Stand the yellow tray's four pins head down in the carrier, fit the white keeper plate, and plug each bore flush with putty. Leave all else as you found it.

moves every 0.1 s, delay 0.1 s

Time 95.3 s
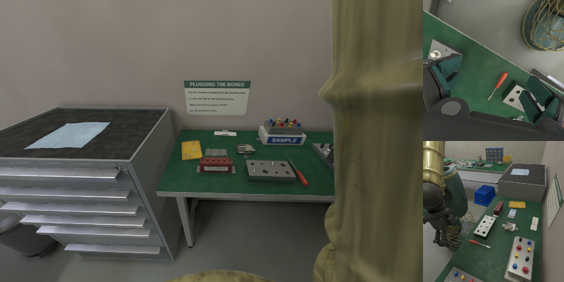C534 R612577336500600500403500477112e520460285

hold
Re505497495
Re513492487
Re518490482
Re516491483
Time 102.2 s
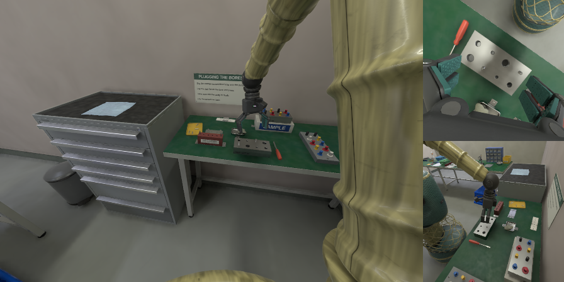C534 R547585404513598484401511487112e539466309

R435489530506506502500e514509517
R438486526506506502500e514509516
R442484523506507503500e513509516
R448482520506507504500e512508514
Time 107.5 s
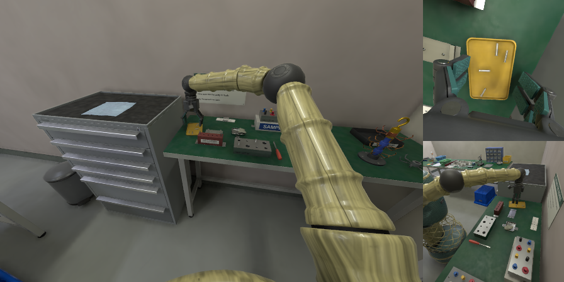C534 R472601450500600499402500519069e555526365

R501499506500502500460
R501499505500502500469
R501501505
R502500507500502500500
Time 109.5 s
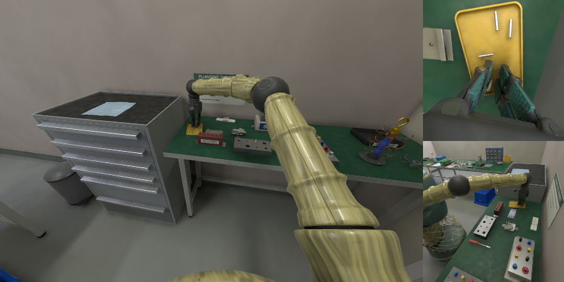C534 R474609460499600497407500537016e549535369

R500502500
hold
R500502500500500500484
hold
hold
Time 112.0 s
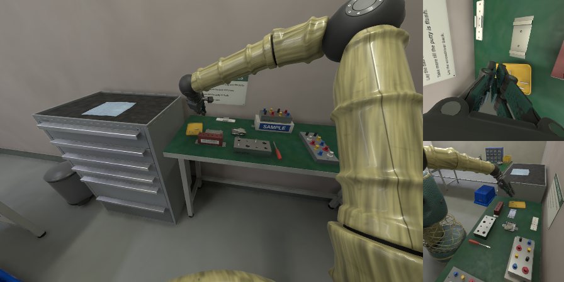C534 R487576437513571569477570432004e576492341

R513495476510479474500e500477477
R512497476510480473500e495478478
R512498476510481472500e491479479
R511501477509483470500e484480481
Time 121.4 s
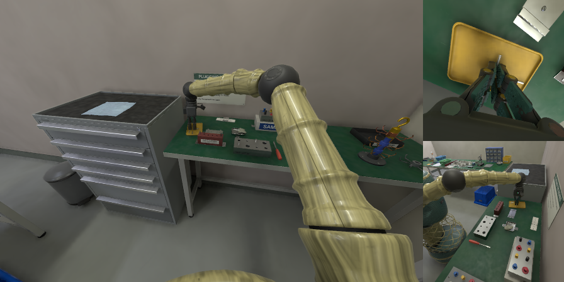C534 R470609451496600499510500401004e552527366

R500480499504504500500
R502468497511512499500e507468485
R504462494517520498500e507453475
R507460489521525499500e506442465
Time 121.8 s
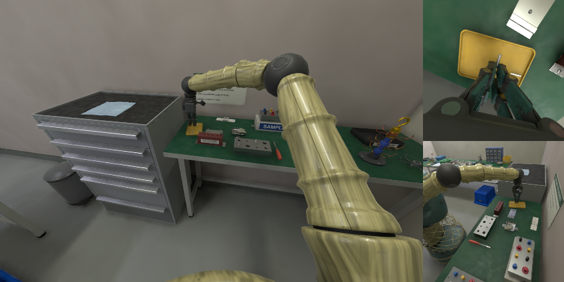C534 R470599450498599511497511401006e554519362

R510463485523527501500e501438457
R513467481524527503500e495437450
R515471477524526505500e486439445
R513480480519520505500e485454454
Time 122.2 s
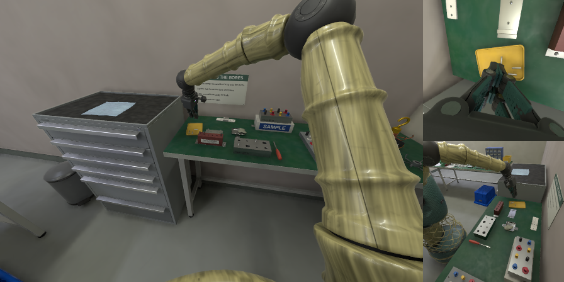C534 R476582442506588548455545423000e553487338

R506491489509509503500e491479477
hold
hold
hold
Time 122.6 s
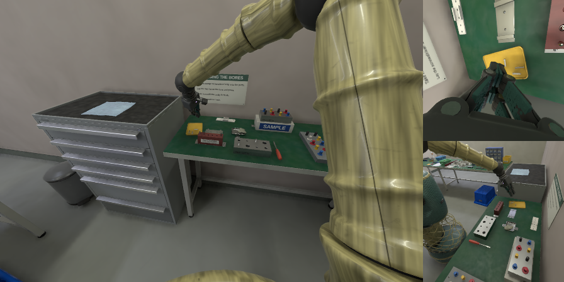C534 R478580439507584554448550430000e551481332

R497505503497497500500
R494515508494494501526
R492523513490491502500
R489525514488488502500
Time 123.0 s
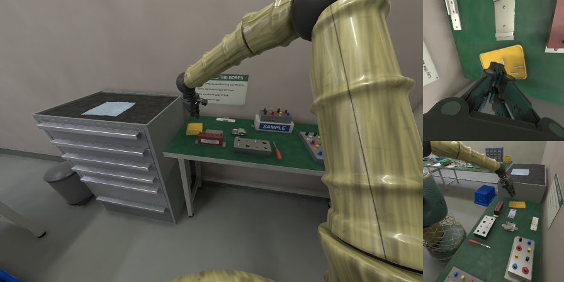C534 R475586442502588547454543422012e554488339

R487529516483484501500
R486534516479480500500
R488533514478479499500e501563543
R492526509479480498500
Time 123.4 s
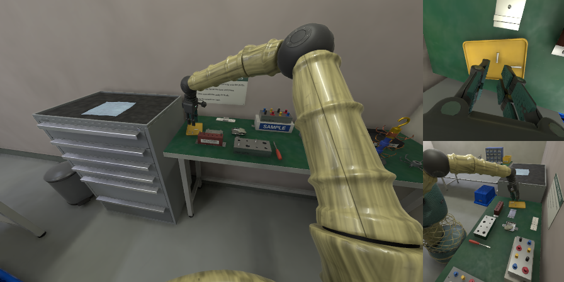C534 R470598448495597523474521406026e557505353

R496516504484484497500
R497509501490489498500
R499503499495495499500
hold
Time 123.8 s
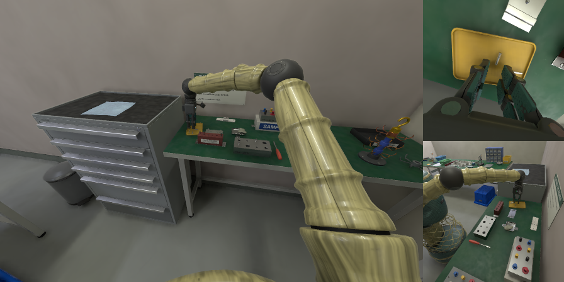C534 R469604450496600500495500400026e552524364

hold
hold
hold
R500500500500500500486
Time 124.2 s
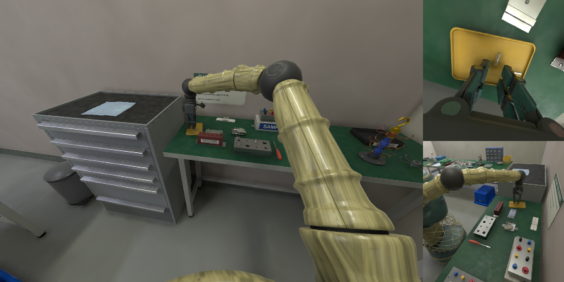C534 R469604450496600500495500400026e552524364

R500502500500501500500
R500504500500503499500
R500505500500503499500
R500505500500502500500
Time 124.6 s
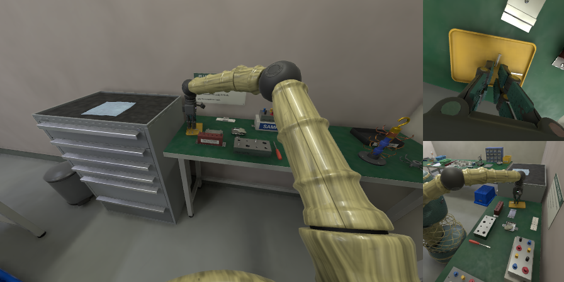C534 R469606450497600500492500400012e551524364

R500505500
R500506500500501500500
R500506500
R500504500
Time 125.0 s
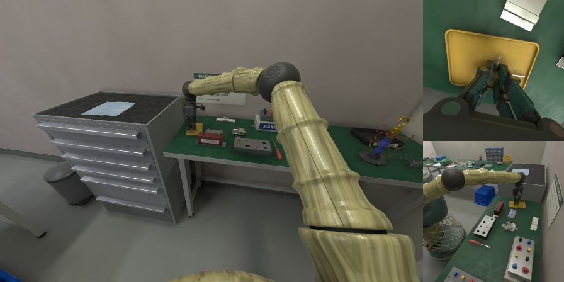C534 R469608450497600500491500400012e551525365

R500501500501500500488
hold
hold
hold
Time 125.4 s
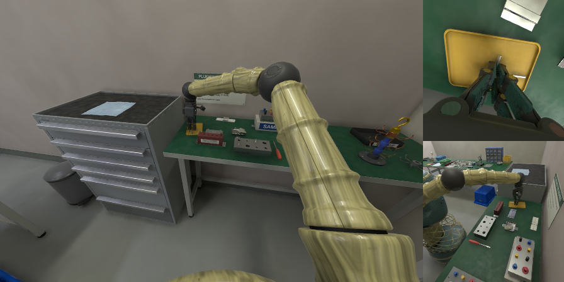C534 R469609450497600501491501400004e551525365

hold
hold
R500492500500501500500
R500481499502503500500
R502467498509509499500e505471486
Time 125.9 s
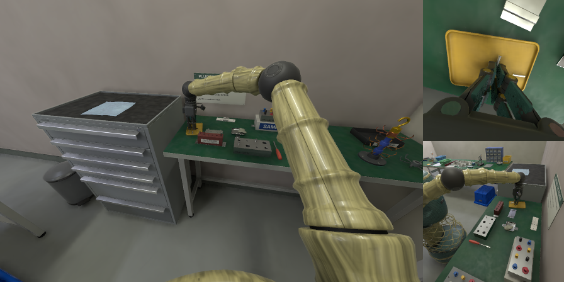C534 R469605450497600502489502401004e551522363

R504459495516516498500e506455476
R506454490520521498500e505443465
R509453486523524500500e501436456
R513458481524524502500e498435449
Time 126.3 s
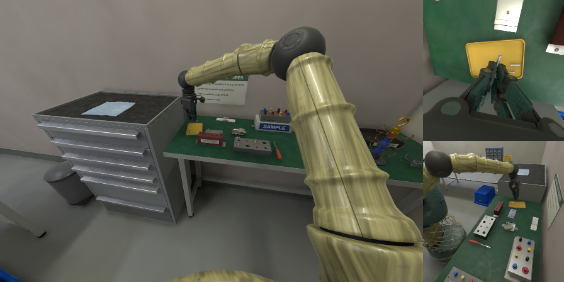C534 R472586446502595531461529413004e554499349

R516464477524524504500e490438443
R517471475524523506500e481444439
R517477474523521507500e471450436
R516484475521518508500e463459439
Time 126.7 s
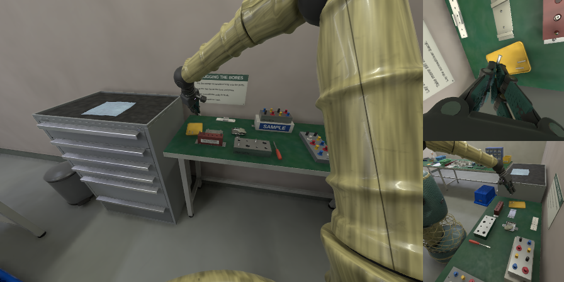C534 R479573436509579561433550446004e547474323

R516490477519515509500e456468443
R515494479518514509500e448477445
R513497481517512509500e446486451
R511500482515510509500e461493465
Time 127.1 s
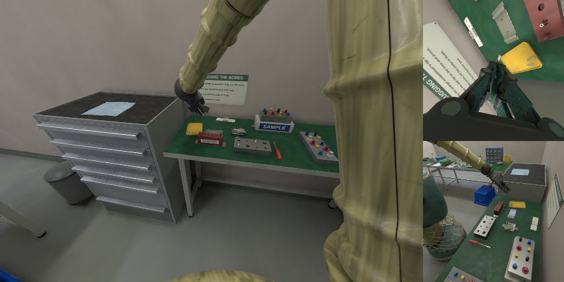C534 R486570427513561578417550475004e527464299

R510502484514509509500e484497482
R511504485515509509500e506498498
R511507484517508511500e524500515
R510509484519508513500e536504529
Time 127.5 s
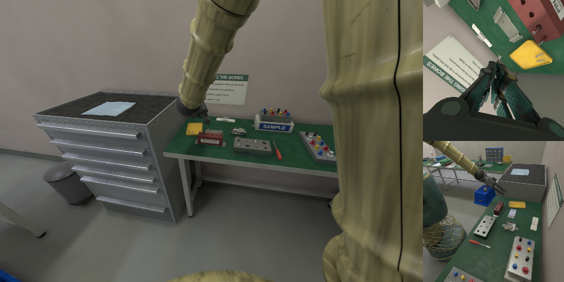C534 R490572419515544589409540496004e527462297

R509513485521507515500e538513542
R509519486524506517500e522521547
R507523488525505518500
R504526492522503516500
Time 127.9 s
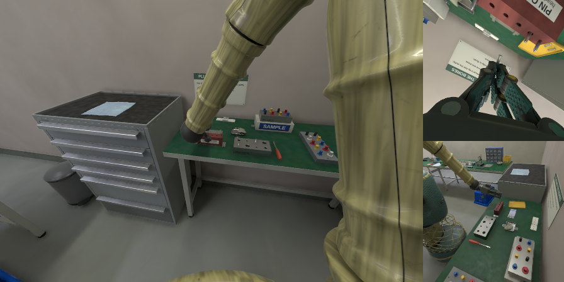C534 R494579413516517597402514514004e536470314

R502526496516502512500
R502523498509501507500
R501515499503501502500
R500507500
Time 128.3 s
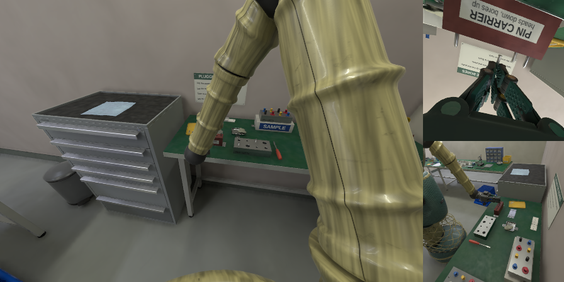C534 R495588412516503599401500516004e530479325

R500502500
hold
hold
hold
R500502499
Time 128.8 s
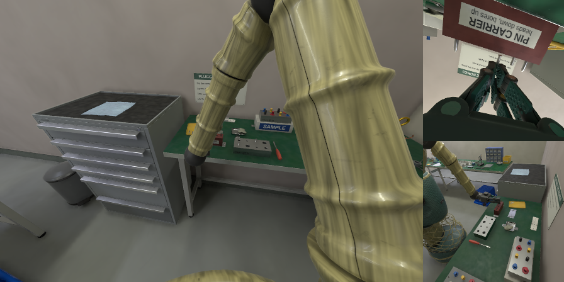C534 R495589412516504599401500516004e530479326

R501503498500499500500
R500503499
R500502500
R500502500
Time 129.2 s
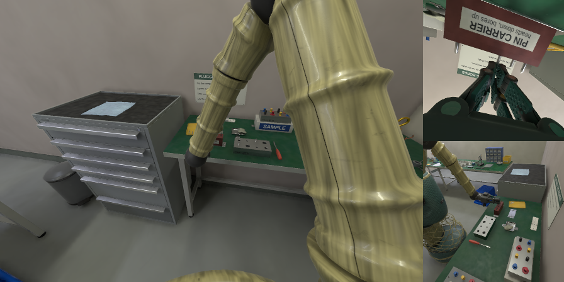C534 R495590412515504599401500515004e529480327

R500502500
R500502500
R500502500
R500502500
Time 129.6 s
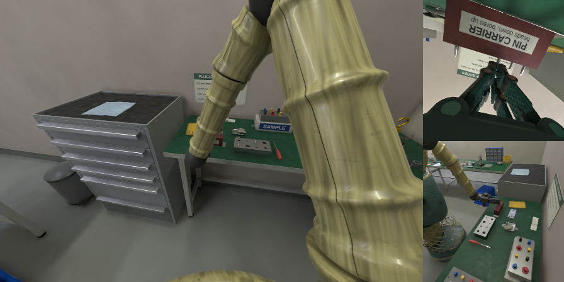C534 R495591412515504599401500515004e529481327

R500503499
R500503500
R499503500500500500510
R499502500500500500504
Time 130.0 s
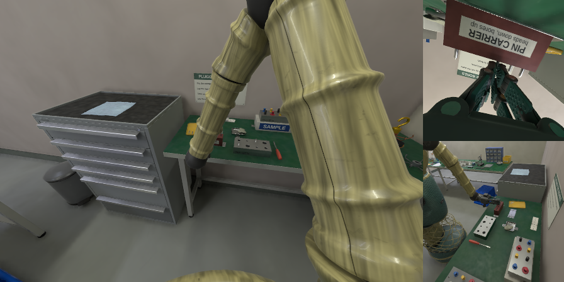C534 R495592412515504599401500516004e529482328

hold
hold
hold
hold
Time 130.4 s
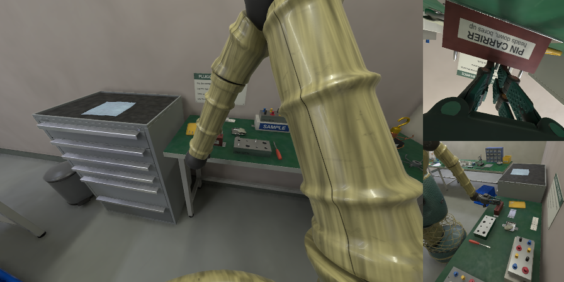C534 R495593412515504599401500516010e528482328

hold
hold
hold
hold
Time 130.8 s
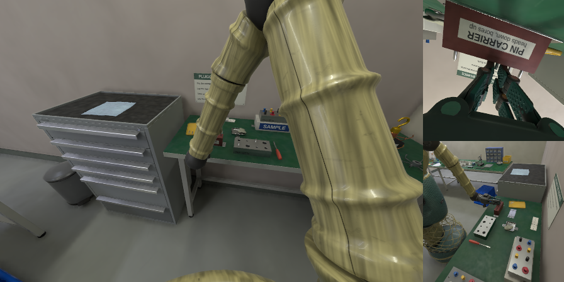C534 R495593412515504599401500515010e528482328

hold
R500492496
R499484493497500500500
R497478493487501501500
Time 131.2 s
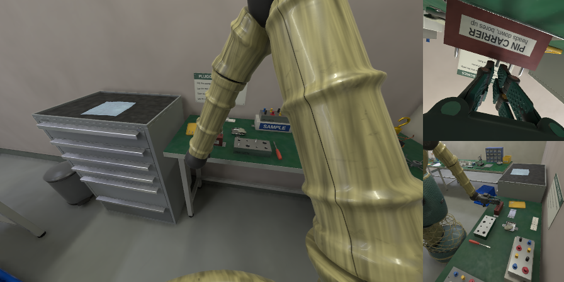C534 R495590410515506599401500515010e531479325

R495475495477501501516
R491477496471500502500
R486480496469499503500
R482485498469499503500e539489485
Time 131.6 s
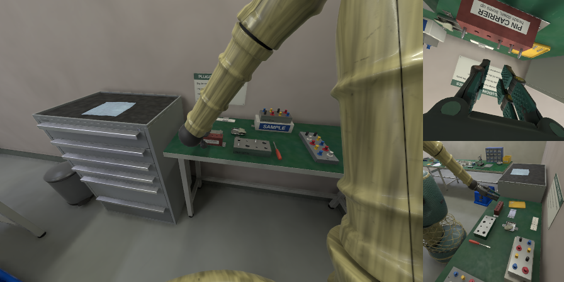C534 R491580408516543589401505515026e548467311

R479489498470499503500e550508514
R479494501469498503500e552523534
R479500503468498503500e539531542
R477505506467498503500e523538548
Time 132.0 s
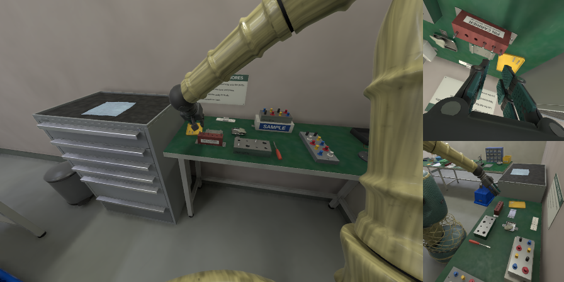C534 R482577408512579560401507510026e566474322

R476512510466498503500e511546554
R480521518465497503500e495547552
R484528525465497503500e476543546
R487532530467497503500e463542541
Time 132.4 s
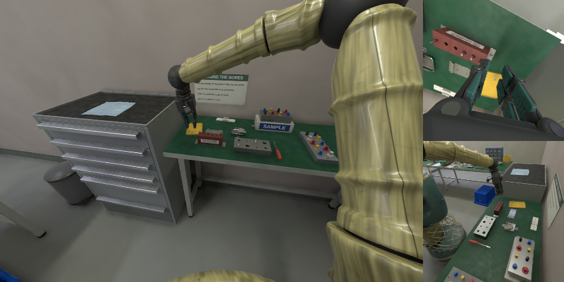C534 R473584415506599513400506503026e564492343

R492536535469497503500e456547539
R497536536473498503500e456549535
R500532533479498503500e465550531
R501523524486498502500
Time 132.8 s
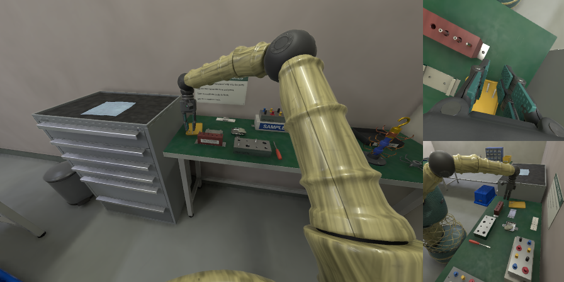C534 R471598430502596473400502497026e546513358

R503516516491499501500
R502509509495500501500
R500504503498500500500
hold
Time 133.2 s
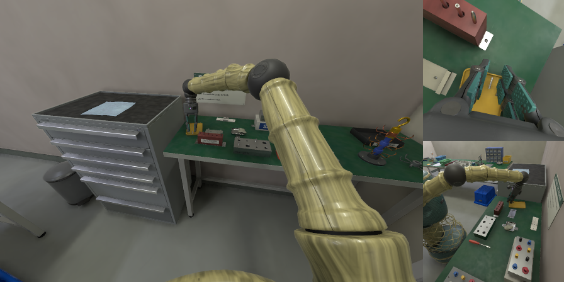C534 R471603435501593464400500496026e542523363

hold
R501500500
hold
hold
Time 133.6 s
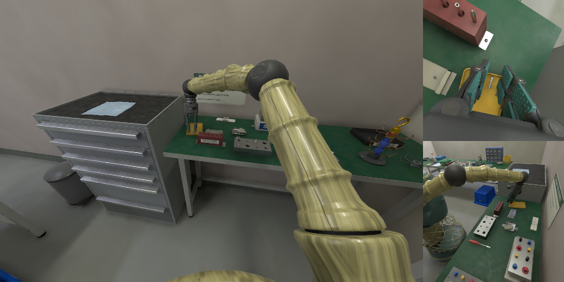C534 R471603435502593464400500496026e542523363

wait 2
R500501500500500500486
R500502499
R500504499
R500505499
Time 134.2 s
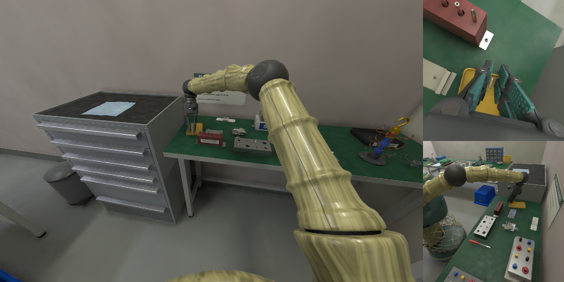C534 R472604435502593464400500496012e542523363

R500506499
R500505500
R500505500
R500504500
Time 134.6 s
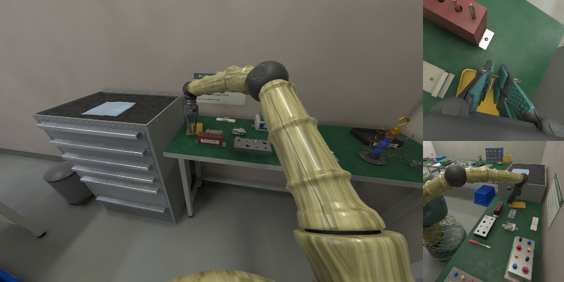C534 R472606435502593464400500496012e542524364

hold
R500500500500500500494
R500500500500500500488
hold
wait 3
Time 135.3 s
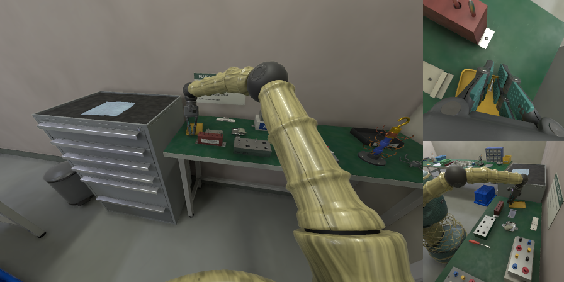C534 R472607435501593464400500496012e542524364

hold
hold
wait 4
R499500499
hold
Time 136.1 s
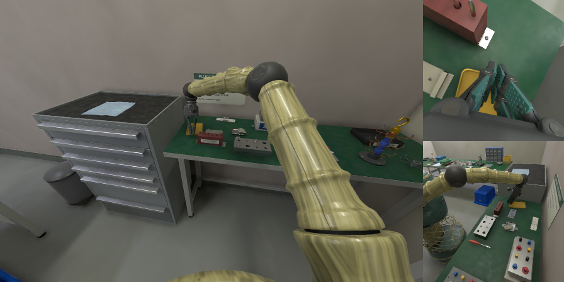C534 R472607435502593464400500496004e542524364

hold
hold
R502499504
R503498509
R504499510
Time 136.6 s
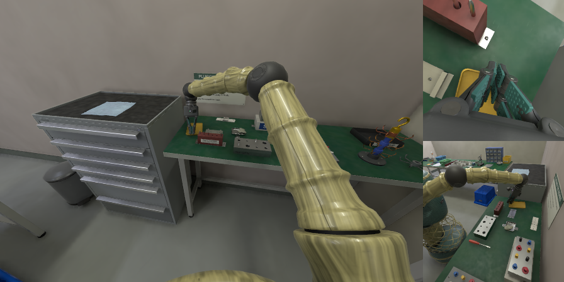C534 R472607436502593464400500496004e542525364

R504501509
R502501505
R500501502500500500510
R500500500501500500508
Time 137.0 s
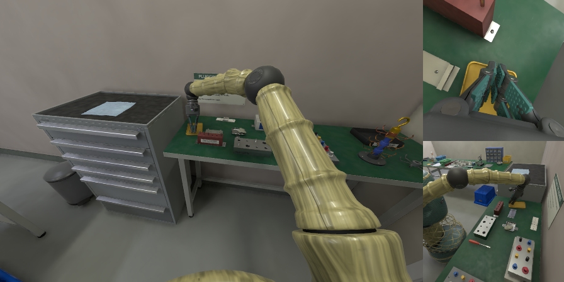C534 R473607439501593464400500496004e541527365

hold
R500500499500500500500
hold
hold
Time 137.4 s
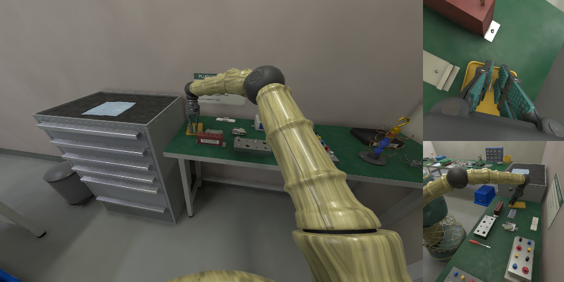C534 R473607439501593464400500496014e541527365

R500500500501500500500
R500500498506500500500
R500501496510500500500
R500502495510500500500
R500502496508500500500
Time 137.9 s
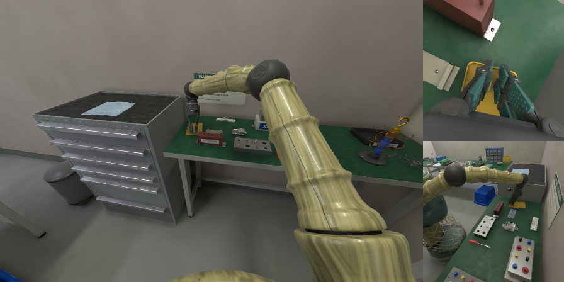C534 R473607438501596472400500496014e543522363

R500502498e508494497
R500501499501500500500
hold
hold
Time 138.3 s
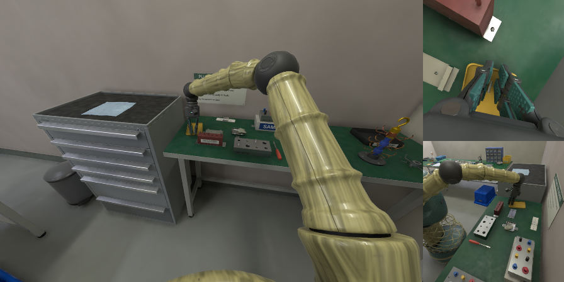C534 R473608437501598479400500496014e546518361

R500501500500500500486
hold
hold
hold
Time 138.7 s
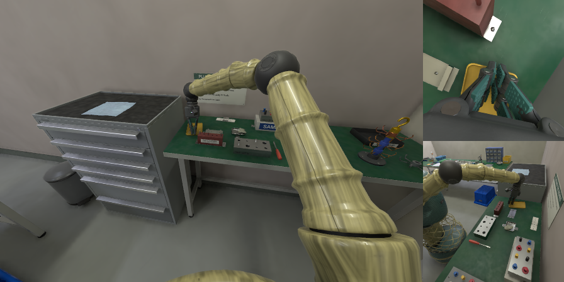C534 R473608437501598479400500496005e546518361

hold
hold
R500492500500499500500
R500483500502496499500
R501475499507487498500
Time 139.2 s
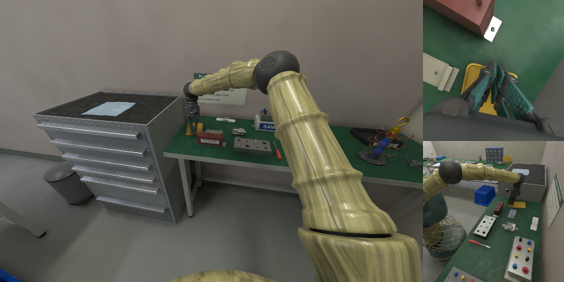C534 R473606437501598480400500495004e546516360

R502473498512478496500
R504472497515473494500
R506472495516471492500e506466477
R507473493516471491500
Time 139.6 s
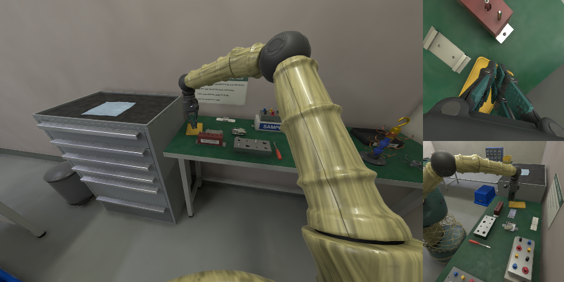C534 R475594436512599500408511463004e548502351

R509476492515471490500
R510479490514471488500
R511481489514471486500e505468471
R513483487514473484500e504470470
